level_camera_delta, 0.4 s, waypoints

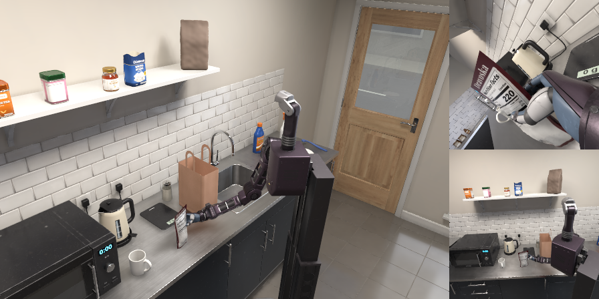R -174 1202 1513, -36 -5 -93, -93 0 36, 31, tips 13 13 104, 18 54 105, 4 58 104, -10 61 102, -23 55 91. Camera 1316, 2 45 89, 100 -4 0

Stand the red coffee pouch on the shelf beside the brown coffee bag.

R496443505498503502485t500517497i500491497m500497499r500500500l500499500
